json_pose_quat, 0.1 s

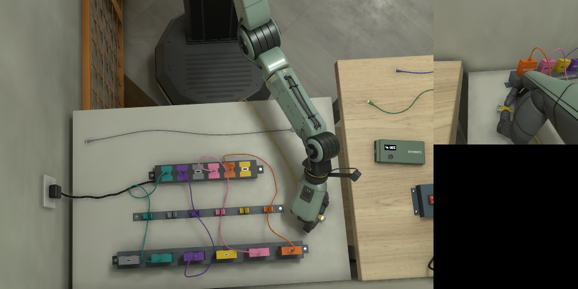R 767 247 862, 27 32 -91, 79 -61 2, 2, tips 22 40 128, 24 69 130, 8 55 75, -14 51 67. Base. Camera 818 -55 2269, -20 1 -98, 5 100 0
{"arm": {"position": [0.767, 0.247, 0.862], "rotation": [0.087, -0.875, -0.435, -0.195], "gripper": 0.002, "thumb": [0.022, 0.040, 0.128], "index": [0.024, 0.069, 0.130], "middle": [0.008, 0.055, 0.075], "ring": [-0.014, 0.051, 0.067]}, "base": [0.000, 0.000, 0.000]}

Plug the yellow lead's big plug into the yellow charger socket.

{"arm": {"position": [0.756, 0.241, 0.895], "rotation": [0.039, -0.854, -0.480, -0.194], "gripper": 0.000, "thumb": [0.022, 0.043, 0.127], "index": [0.025, 0.065, 0.128], "middle": [0.008, 0.055, 0.076], "ring": [-0.014, 0.052, 0.067]}}
